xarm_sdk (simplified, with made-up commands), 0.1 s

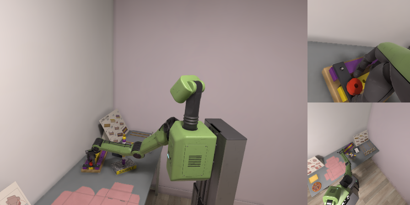R 589 -517 72, 1 0 -100, 53 -85 0, 21, tips 7 21 125, 23 69 125, 7 44 71, -10 41 64. Base. Camera 320 745 895, -13 -96 -26, -99 12 6
arm.set_servo_cartesian([588.8, -516.6, 71.9, 179.8, -0.3, 31.7])
arm.set_gripper_position(182)
arm.move_thumb(7.1, 21.3, 124.6)
arm.move_index(22.5, 69.3, 125.1)
arm.move_middle(6.7, 44.4, 71.4)
arm.move_ring(-9.8, 40.9, 63.8)
base.move(0.0, 0.0, 0.0)

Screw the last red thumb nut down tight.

arm.set_servo_cartesian([588.8, -516.7, 71.7, 179.7, -0.4, 31.6])
arm.set_gripper_position(72)
arm.move_thumb(-4.0, 31.0, 124.6)
arm.move_index(32.6, 60.5, 125.0)
arm.move_ring(-9.8, 40.9, 63.9)
